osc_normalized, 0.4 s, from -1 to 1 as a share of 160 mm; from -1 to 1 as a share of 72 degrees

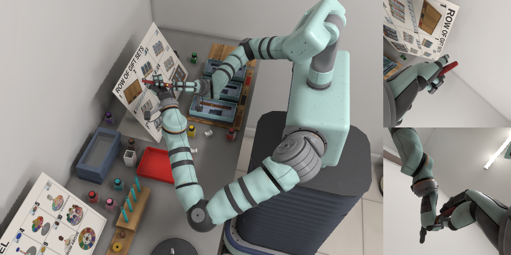R 484 24 307, 86 42 28, -47 46 75, 6, tips 11 30 103, 20 47 104, 5 50 105. L 543 21 370, 29 -51 81, -43 68 59, 0, tips 54 -81 67, 19 -38 47, 4 -37 44. Base. Camera 208 792 1142, 16 -59 -79, -96 -27 0

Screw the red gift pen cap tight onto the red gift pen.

[-0.003, -0.007, -0.001, 0.264, 0.128, 0.087, 1.00, 0.000, 0.000, 0.000, 0.000, 0.000, 0.000, -0.001, -0.007, -0.005, -0.044, 0.112, 0.022, -0.265, -0.123, -0.078, 1.00, -0.022, -0.010, 0.001, 0.000, 0.000, 0.000, 0.000, 0.000, 0.000, 0.000, 0.000, 0.000]
